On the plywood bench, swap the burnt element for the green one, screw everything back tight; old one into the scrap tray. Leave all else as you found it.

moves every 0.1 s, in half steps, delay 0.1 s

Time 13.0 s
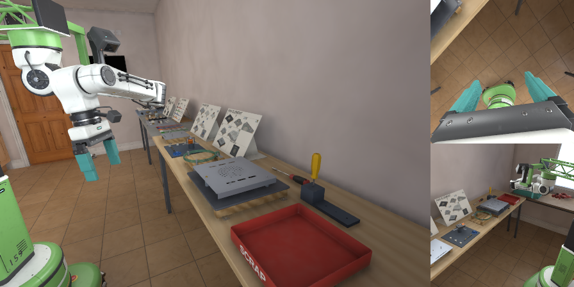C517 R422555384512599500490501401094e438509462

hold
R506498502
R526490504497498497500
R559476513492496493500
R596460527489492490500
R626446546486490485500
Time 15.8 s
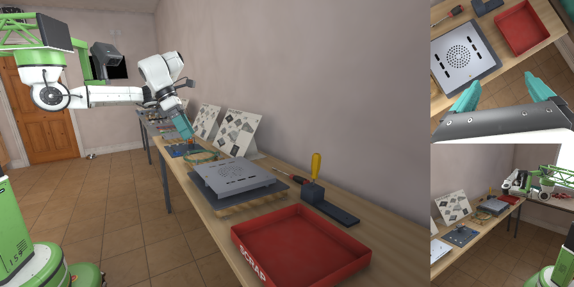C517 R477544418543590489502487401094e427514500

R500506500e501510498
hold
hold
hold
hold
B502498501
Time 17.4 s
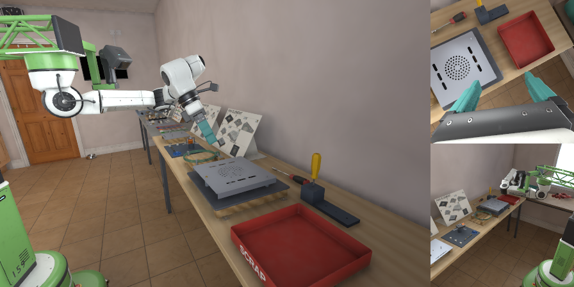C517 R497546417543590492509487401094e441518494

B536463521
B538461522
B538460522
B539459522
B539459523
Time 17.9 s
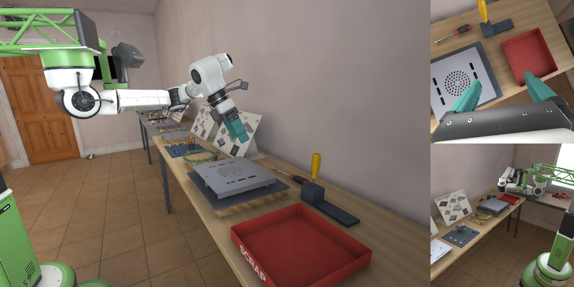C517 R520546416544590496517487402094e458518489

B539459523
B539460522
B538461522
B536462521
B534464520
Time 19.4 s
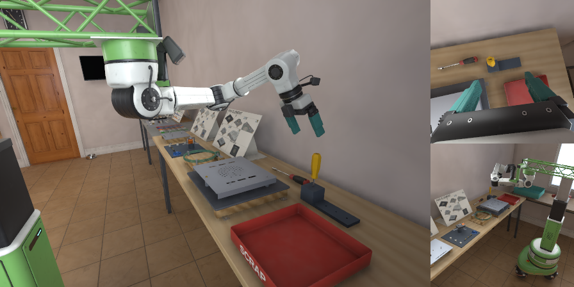C517 R575546422544590504536487408094e500518482

hold
hold
hold
hold
hold
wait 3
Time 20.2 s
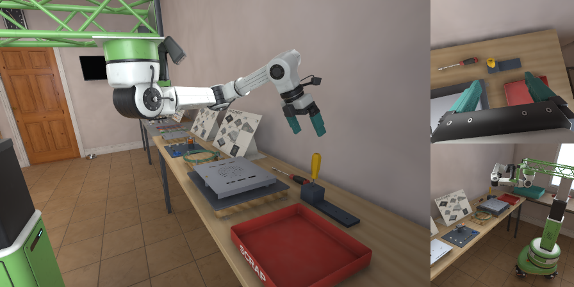C517 R576546423544590504536487408094e501518482

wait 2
R513518513499500515460
R528538524498502527460
R535548528498502533460
R532546530498502533460
R532544530498502533466
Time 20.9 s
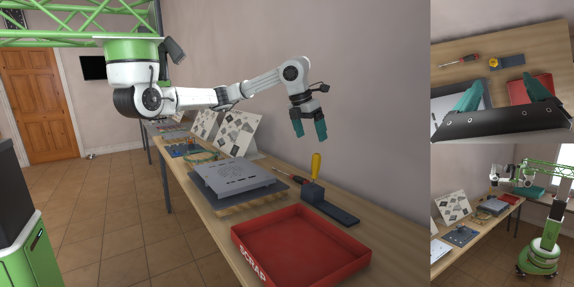C517 R581554428526597502537492408078e506519477

R532546530498500533500
R530548525497500528500
R523552520499500521500
R511562512501500511500
R503572503
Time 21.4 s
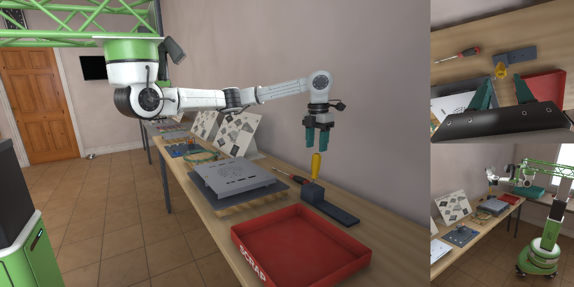C517 R588566434502600500538499407048e514521469

R500576500500500500500e494536498
R500572500
R500554500
R500534500
R500516500
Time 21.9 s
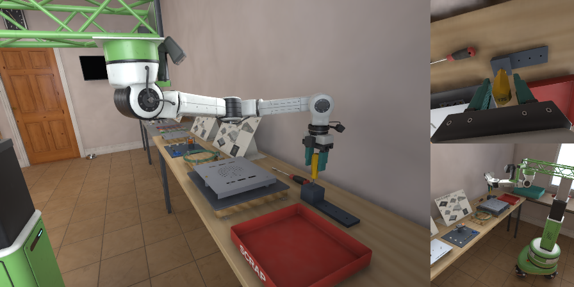C517 R589584435500600500538500407048e513530468

R500506500
hold
R500500500
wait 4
R500500500499498502500
R500500500501496504500
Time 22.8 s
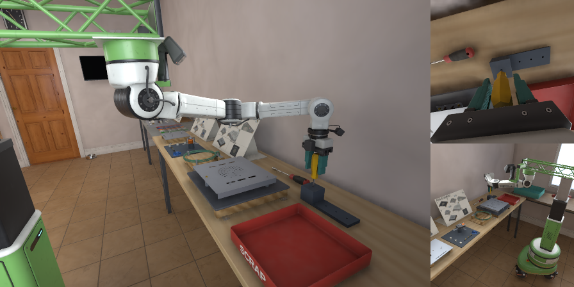C517 R589587435500600500538500407048e513531467

R502498501503494505500
hold
hold
hold
R500500500500500500460
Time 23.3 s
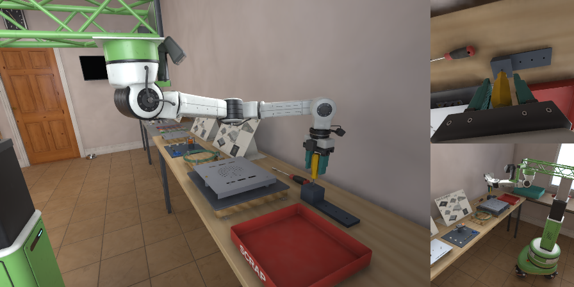C517 R589587435497600501541502409048e515530466

R500500500500500500460
R500500500500500500460
R498498499
R498498499500500500460
hold
hold
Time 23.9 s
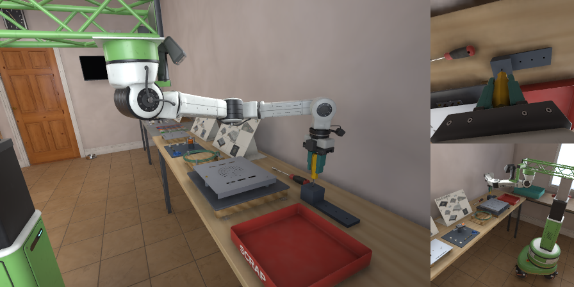C517 R589587435497600501541502409027e514530466

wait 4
Re497518495
Re497536489
Re496540486
R500500500e499534485
Re497522491
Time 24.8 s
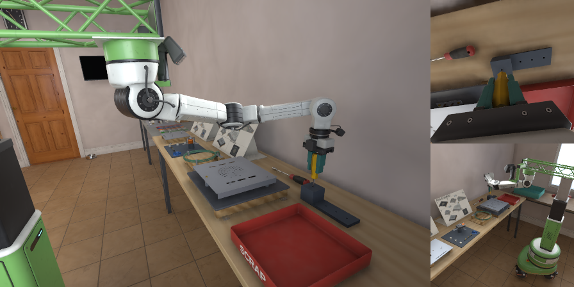C517 R589587435497600501541502409026e514536464

hold
hold
R497482501499500497500
R496462501497500497500
R497440501e501462517
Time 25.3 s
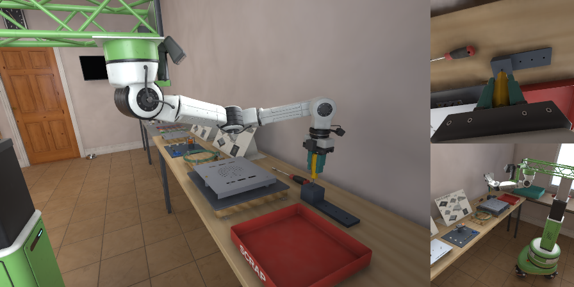C517 R589586435498600501541501409026e514539463

R498428499e508444515
R500422500e508432515
R493424502e503432518
R460432512500500500500e477434543
R424446521e445438570
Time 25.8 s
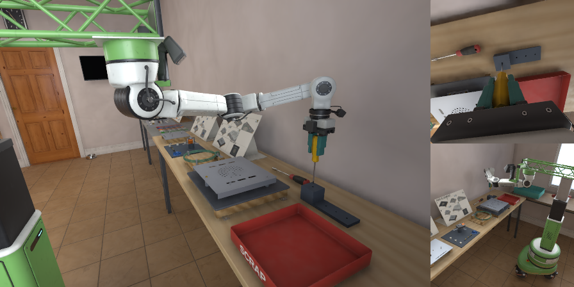C517 R588567435499600500541500409026e514525468

R399468526e428458578
R391484523497502501500e422472571
R388492520e417478566
R388492520499502502500e416486559
R386494521e414506552
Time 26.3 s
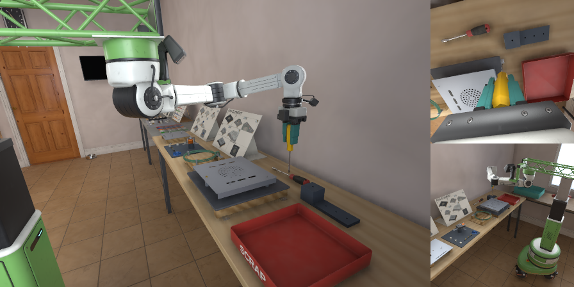C517 R563559441500600500540500408026e496513486

R388492522499502502500e417536540
R388494522e415544535
R390494521500502500500e412528530
R388494520e404514530
R390494521499502502500e401512525
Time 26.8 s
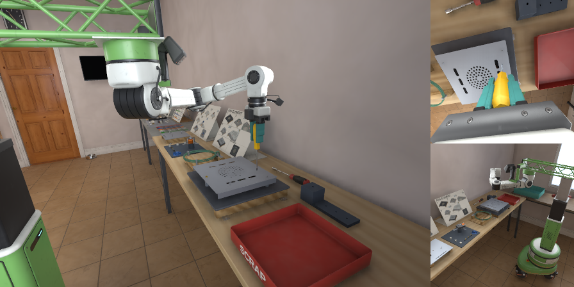C517 R533558446499600500538500408026e472519497

R389494523499502502500e394512520
R389492523500502500500e388512514
R388492520500502500500e382514508
R390494521499504502500e376502499
R396498521e375496491
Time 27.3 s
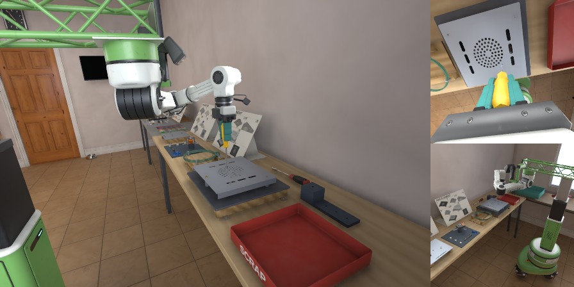C517 R504556452500600500537500407026e443522502

R410504517e381488484
R444514509e418490486
R478518503e458488493
R496516501
R500508500
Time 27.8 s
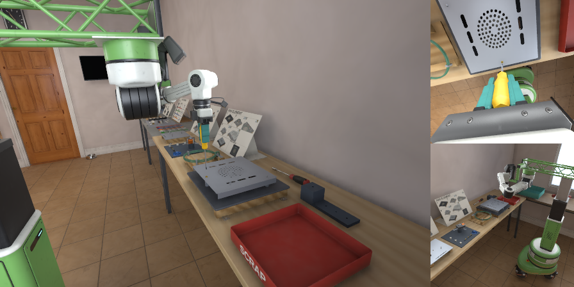C517 R485558455499600500535500406026e419520499

R500504500
hold
R500500500
hold
hold
R500510500e494498500
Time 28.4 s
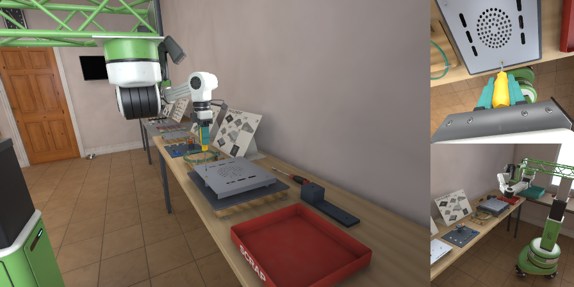C517 R485560455499600500535500406026e418520498

R500522500e487494500
R498526499e488494498
R498524499e492494498
R500520500e494500498
R500516500500496500500e496506499
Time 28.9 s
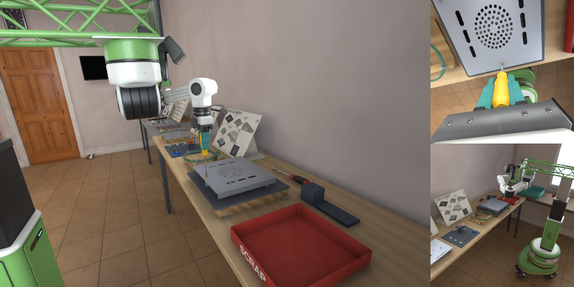C517 R485566455498600500535500406026e416519498

R500510500500468500500e494490500
R500510500500436500500e489488501
R500510500500422500500e492500499
R501510498500418500500e494504500
R501510498500406500500
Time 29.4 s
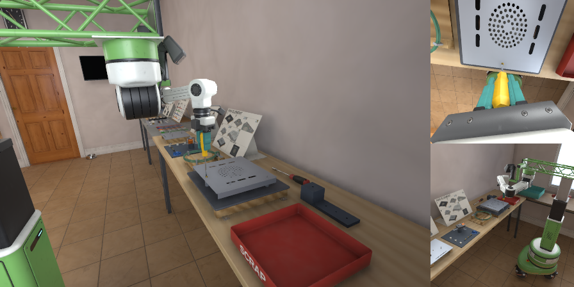C517 R485566455499600499572500431026e415517498

R500510500501392498500
R500510500501386498500
R502510501500384500500
R500506500500384500500e499502497
R500504500500386500500
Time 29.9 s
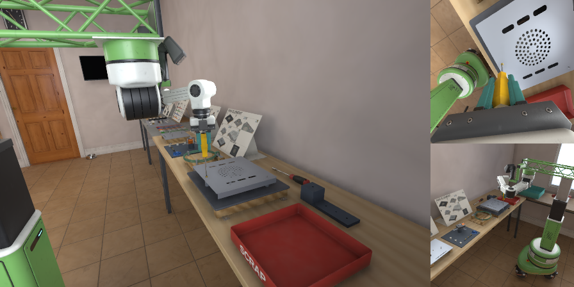C517 R485567455501600498594500533026e414518497

R500504500500386500500
R500504500500384500500
R500504500500384500500e500500500
R500504500500386500500
R500504500500386500500
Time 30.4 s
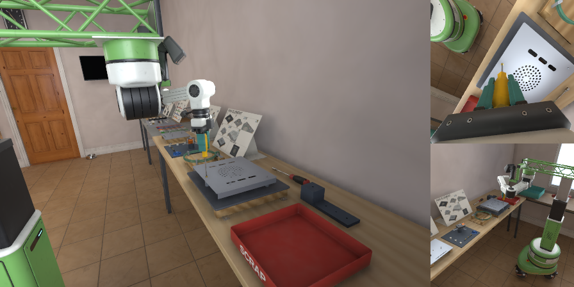C517 R485566455502600499528500596026e414519497

R500504500500386500500
R500504500499386502500e503500503
R500504500499386502500
R500504500500386500500
R500504500500386500500
